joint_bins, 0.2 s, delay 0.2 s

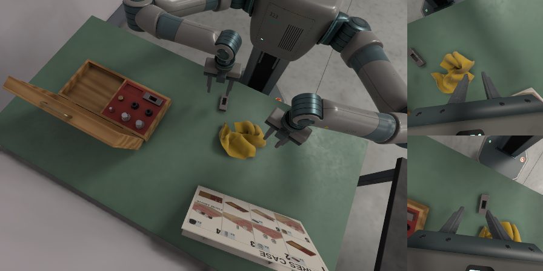R joints 100 35 -82 127 -75 96 -104, 454 -125 108, 1 0 -100, -27 96 0, 66. L joints 104 34 -86 105 104 -98 62, 568 149 140, 0 0 -100, 18 98 0, 40. Torso joints 558. Base. Camera 925 10 900, -32 -12 -94, -46 89 4

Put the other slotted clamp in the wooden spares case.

128 128 128 128 128 128 128 131 128 128 128 128 128 128 128 79 128 125 134 128
